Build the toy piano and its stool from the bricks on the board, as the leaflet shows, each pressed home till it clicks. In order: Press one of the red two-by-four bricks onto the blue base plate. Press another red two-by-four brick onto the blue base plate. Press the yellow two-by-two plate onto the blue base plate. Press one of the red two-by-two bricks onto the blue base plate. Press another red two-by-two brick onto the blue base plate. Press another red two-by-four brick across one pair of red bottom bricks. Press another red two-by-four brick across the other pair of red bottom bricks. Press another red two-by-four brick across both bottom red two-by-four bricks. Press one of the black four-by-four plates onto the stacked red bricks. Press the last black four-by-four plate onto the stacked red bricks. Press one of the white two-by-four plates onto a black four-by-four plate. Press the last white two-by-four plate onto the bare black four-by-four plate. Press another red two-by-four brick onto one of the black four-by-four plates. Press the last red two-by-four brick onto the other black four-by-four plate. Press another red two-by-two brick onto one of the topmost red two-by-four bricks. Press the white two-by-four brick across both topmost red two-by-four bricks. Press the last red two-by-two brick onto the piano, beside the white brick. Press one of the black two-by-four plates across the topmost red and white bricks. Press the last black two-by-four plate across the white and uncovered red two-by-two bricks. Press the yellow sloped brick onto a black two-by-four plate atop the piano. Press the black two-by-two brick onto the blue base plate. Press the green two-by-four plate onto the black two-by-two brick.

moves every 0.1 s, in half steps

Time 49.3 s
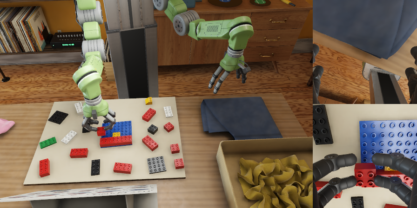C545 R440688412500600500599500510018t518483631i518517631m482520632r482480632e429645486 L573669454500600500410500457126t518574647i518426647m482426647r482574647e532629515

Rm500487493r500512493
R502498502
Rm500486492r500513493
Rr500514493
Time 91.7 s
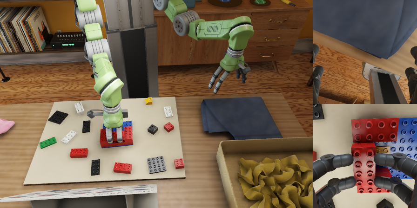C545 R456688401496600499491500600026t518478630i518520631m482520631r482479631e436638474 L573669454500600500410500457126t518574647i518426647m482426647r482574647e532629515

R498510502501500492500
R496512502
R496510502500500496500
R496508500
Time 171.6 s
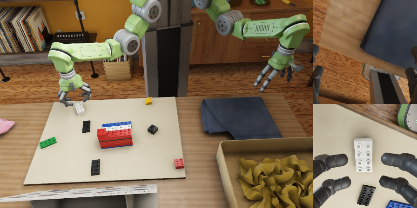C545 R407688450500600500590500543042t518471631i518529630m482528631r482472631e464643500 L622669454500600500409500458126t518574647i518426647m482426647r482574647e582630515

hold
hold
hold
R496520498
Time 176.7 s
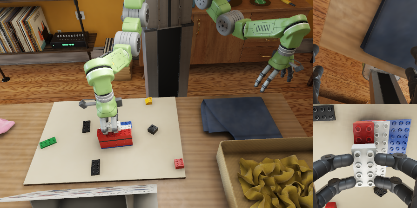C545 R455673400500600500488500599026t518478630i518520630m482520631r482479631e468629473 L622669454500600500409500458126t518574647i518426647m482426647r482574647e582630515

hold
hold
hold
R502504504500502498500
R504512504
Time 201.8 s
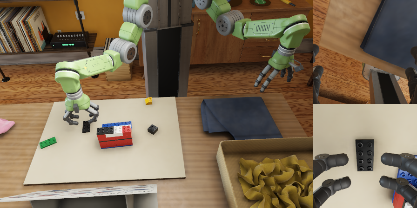C545 R419691424500600499599500515041t519472631i518528631m482528630r482472630e460646487 L622669454500600500409500458126t518574647i518426647m482426647r482574647e582630515

R502520502
R502540502
R500544502
R500536502500502502500
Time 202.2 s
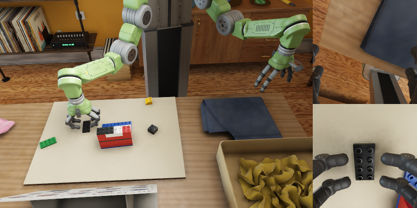C545 R419699424500600500599500515041t519472631i518528631m482528630r482472630e461648487 L622669454500600500409500458126t518574647i518426647m482426647r482574647e582630515

R500528502
R500518502500500500500
hold
R500500502
hold
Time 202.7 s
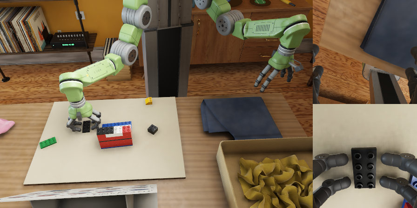C545 R419702424500600500599500514041t519472631i518528630m482528630r482472630e461649488 L622669454500600500409500458126t518574647i518426647m482426647r482574647e582630515

hold
Rt500505500i500495500m500495500r500505500
R500498502
Ri500495500
Rt500502500i500495500m500495500r500505500
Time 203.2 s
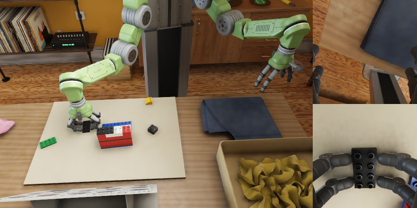C545 R419702424500600500599500514031t519477631i518524630m482524630r482476630e461649488 L622669454500600500409500458126t518574647i518426647m482426647r482574647e582630515

Ri500495500m500495500r500505500
Rt500502500
Rt500501500i500501500m500501500r500499500
R500498502t500501499i500495498m500495498r500505498
R500494502t500504497i500490495m500490495r500510495
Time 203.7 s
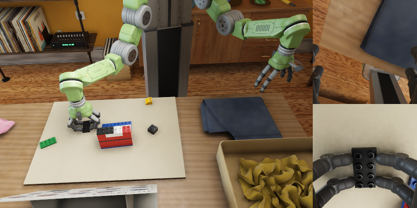C545 R420702424500600500599500514028t519478630i518521630m482521630r482479630e461649488 L622669454500600500409500458126t518574647i518426647m482426647r482574647e582630515

R500490502t500507496i500486493m500486493r500514493
R502480500500498500500t500504498i500492496m500491496r500510496
R508466497500494500500t500505498i500491496
R521450492500484500500i500490496m500490496r500512495
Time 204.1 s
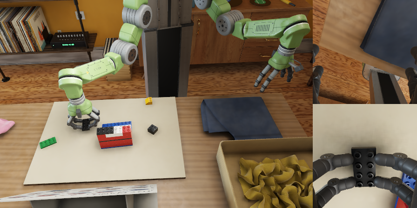C545 R421697423500600500598500518026t519478630i518520630m482520630r482479630e461648487 L622669454500600500409500458126t518574647i518426647m482426647r482574647e582630515

R538436482500472500500t500506497i500489495m500489495
R554420473500454500500r500513494
R565410469500438500500
R571412465500426500500
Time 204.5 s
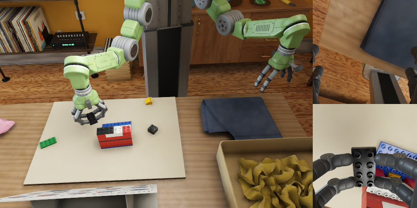C545 R432680417499600499585501552026t519478630i518520630m482520630r482479630e463642485 L622669454500600500409500458126t518574647i518426647m482426647r482574647e582630515

R571426465502420498500
R569450467502418498500
R569474467500420498500
R569492467500420500500
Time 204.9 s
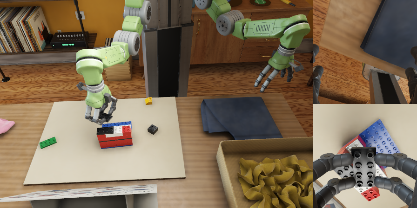C545 R447671409500600500541500591026t519478630i518520630m482520630r482479630e466633480 L622669454500600500409500458126t518574647i518426647m482426647r482574647e582630515

R571502465500420500500
R567512467500430498500t499505497i500490495m500490495r500512494
R560516472500446498500
R542514482498464498500
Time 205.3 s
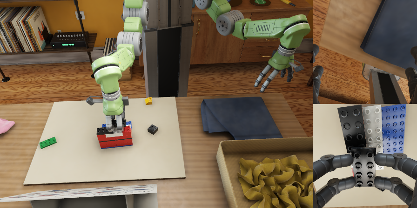C545 R461674402500600501495499600026t518478630i518520630m482520630r482479630e470631476 L622669454500600500409500458126t518574647i518426647m482426647r482574647e582630515

R529508489498480498500
R514504497498492500500
hold
hold
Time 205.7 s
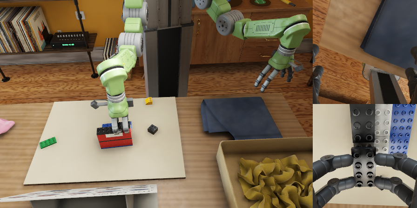C545 R464674401500600500489500599026t518478630i518520630m482520630r482479630e471632475 L622669454500600500409500458126t518574647i518426647m482426647r482574647e582630515

R498498502500500498500
hold
R500502500
R500512502
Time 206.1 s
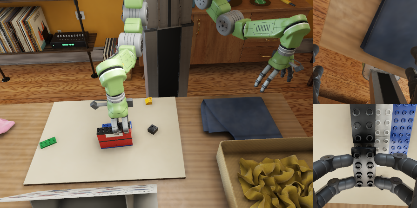C545 R464675401500600500488500599026t518478630i518520630m482520630r482479630e471632475 L622669454500600500409500458126t518574647i518426647m482426647r482574647e582630515

R500516502500502500500
R500514502
R498508500
R496504502
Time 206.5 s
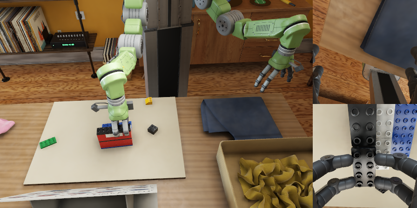C545 R463678401500600500489500599026t518478630i518520630m482520630r482479630e471634475 L622669454500600500409500458126t518574647i518426647m482426647r482574647e582630515

R496500502
R498504502
R500510502
R500520504498500498500
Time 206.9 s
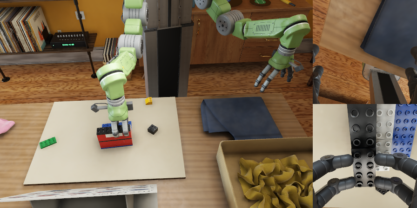C545 R463679401500600500489500599026t518478629i518520630m482520630r482479630e471634476 L622669454500600500409500458126t518574647i518426647m482426647r482574647e582630515

R501532506
R501540506502500498500
R501540506
R501538508504500504500
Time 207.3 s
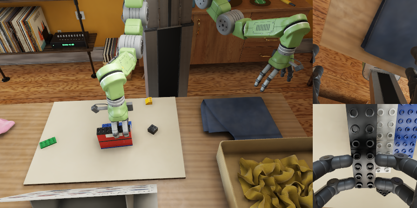C545 R463680401501600498489503599027t518478628i518520628m482521628r482478629e471636476 L622669455500600500409499458126t518574647i518426647m482426647r482574647e582630515

R501536508505500506500
hold
hold
hold
R498518504506500497500t500503500i500494499m500494499r500507499
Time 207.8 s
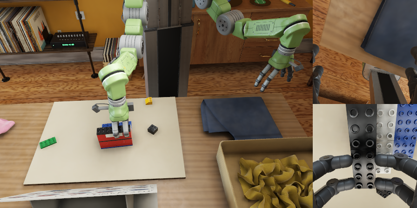C545 R463680401499600498489502599027t518477628i518520628m482520627r482478628e471636476 L622669455500600500409499458126t518574647i518426647m482426647r482574647e582631515

R498502502506500495500t500501500i500499500m500499500r500501500
R498500500t500499500i500501500m500501500r500499500
R498500502t500498500i500502500m500502500r500498500
Rt500497500i500503500m500502500r500497500
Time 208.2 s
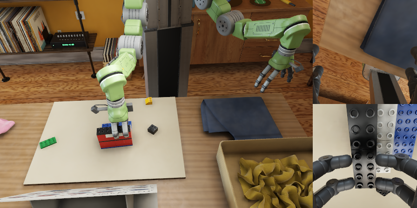C545 R463680401501600500490500599029t518476628i518521628m482522628r482477628e471635476 L622669454500600500409500458126t518574647i518426647m482426647r482574647e582630515

R500498504t500496500i500503500m500503500r500497500
R500492502t500496501i500504501m500504501r500497501
R500486502i500504502m500504502r500497502
R502478502t500498502i500504502m500504502r500497502
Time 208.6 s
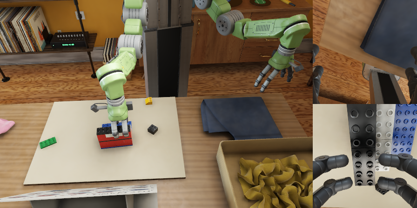C545 R463678401501600500489500599038t518472629i518526629m482526629r482474630e471634476 L622669454500600500409500458126t518574647i518426647m482426647r482574647e582630515

R509470507
R528470519i500502501m500502501r500498500
R552476533
R573488547500502500500r500499500
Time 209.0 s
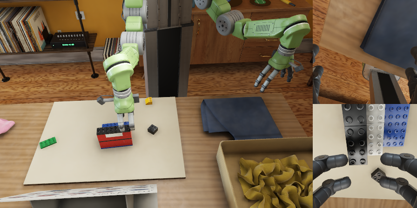C545 R471672406500600499490501599041t518471630i518528630m482528630r482472630e473632479 L622669454500600500409500458126t518574647i518426647m482426647r482574647e582630515

R588500554500504500500e523504546
R592514557502504500500e521510546
R592524557502504500500e518516544
R592532557
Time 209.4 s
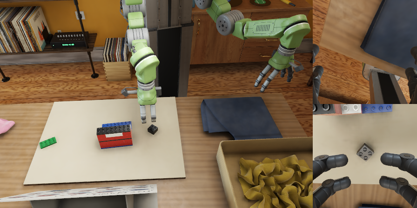C545 R491676418499600499493501600041t518471630i518528630m482528630r482472630e478635490 L622669454500600500409500458126t518574647i518426647m482426647r482574647e582630515

R592530555500504498500
R592528555
R590528557502504498500
R590528557
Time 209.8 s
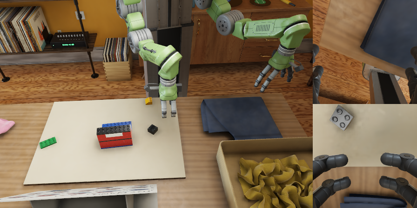C545 R510682429500600499495501600041t518471630i518528630m482528630r482472630e480640497 L622669454500600500409500458126t518574647i518426647m482426647r482574647e582630515

R588528554502502498500
R577524547500502498500
R562520538
R543514526502502498500
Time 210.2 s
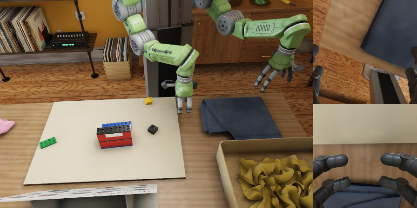C545 R526687438500600499496501600041t518471630i518528630m482528630r482472630e482644499 L622669454500600500409500458126t518574647i518426647m482426647r482574647e582630515

R526508518
hold
hold
hold
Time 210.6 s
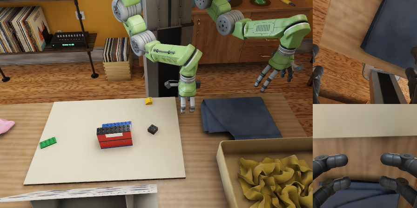C545 R528688440500600500497500600041t518471630i518528630m482528630r482472630e482645499 L622669454500600500409500458126t518574647i518426647m482426647r482574647e582630515

R500498502
hold
B494495500
R498500500 B484485500
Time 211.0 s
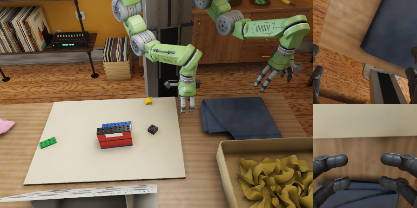C545 R527688440500600501497499600041t518471630i518528630m482528630r482472630e482645500 L622670455499600500409499458126t518574647i518426647m482426647r482574647e581630516

B473473500
B465465500
B460460500
B458459500
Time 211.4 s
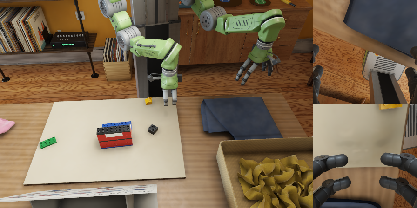C545 R507688453501600500497500600041t518471630i518528630m482528630r482472630e465645510 L602668467500600500409500458126t518574647i518426647m482426647r482574647e564630527

B461461500
B467467500
B476476500
B487487500
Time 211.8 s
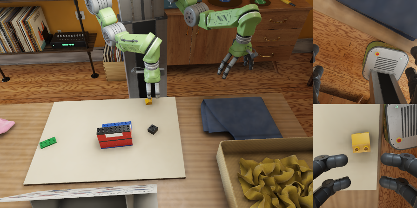C545 R492688462501600500497500600041t518471630i518528630m482528630r482472630e448645521 L586668477500600500409500458126t518574647i518426647m482426647r482574647e548630537

hold
hold
hold
hold
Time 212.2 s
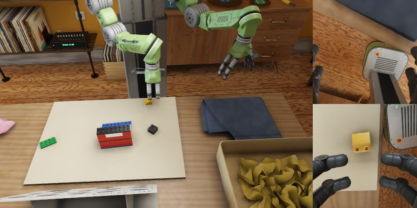C545 R493688461500600500497500600041t518471630i518528630m482528630r482472630e447645521 L588669476499600500409499458126t518574647i518426647m482426647r482574647e546630537

hold
hold
R492518499500492500500
R491538495498484500500
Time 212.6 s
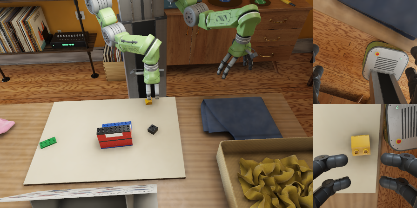C545 R492691462500600500493500600041t518471630i518528630m482528630r482472630e447645521 L587669477500600500409500458126t518574647i518426647m482426647r482574647e546630538

R493544495498486500500
R496536498
R498524502
R498514504
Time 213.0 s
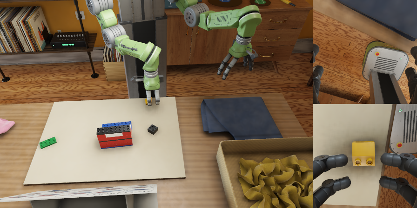C545 R491697461500600500489500599041t518471630i518528630m482528630r482472630e446648522 L587669476500600500409500458126t518574647i518426647m482426647r482574647e546630538

R498506502
hold
hold
R498500502
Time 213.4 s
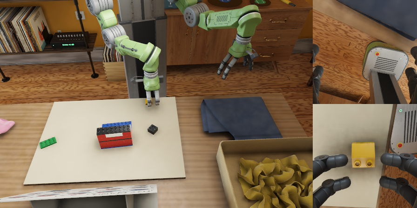C545 R491698461500600499489501599041t518471630i518528630m482528630r482472630e446648522 L587669477500600500409500458126t518574647i518426647m482426647r482574647e546630538

hold
R498500502t500506500i500495500m500495500r500505500
hold
Ri500495500
Ri500495500m500495500r500505500
